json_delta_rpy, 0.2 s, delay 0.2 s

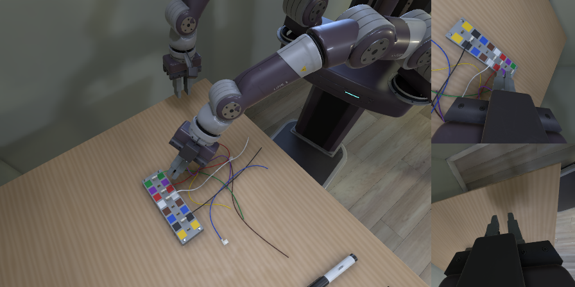R 474 -323 871, 13 -4 -99, -95 29 -13, 22. L 678 -136 881, 59 -21 -78, 20 -90 40, 4. Camera 811 126 1423, -40 -37 -84, -67 74 -1

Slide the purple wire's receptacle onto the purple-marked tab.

{"left": {"position": {"x": 13.4, "y": -9.6, "z": -10.4}, "rotation": {"roll": 7.6, "pitch": -4.9, "yaw": -6.0}, "grip": 0.00}}
